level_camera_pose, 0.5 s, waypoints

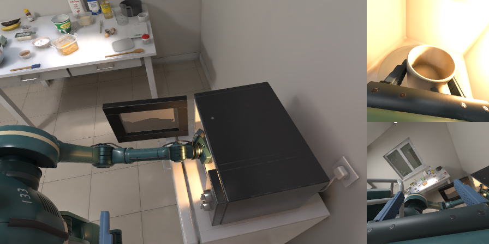R -168 281 65, -21 7 98, 94 29 18, 110. L 135 807 501, 88 35 32, 34 0 -94, 78. Camera 1780, -3 78 62, 100 4 0
R458570266479507598594529518110 L534702375588535532534500406078

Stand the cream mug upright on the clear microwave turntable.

R458570266479507597594529518110 L545703379588535532534500406068
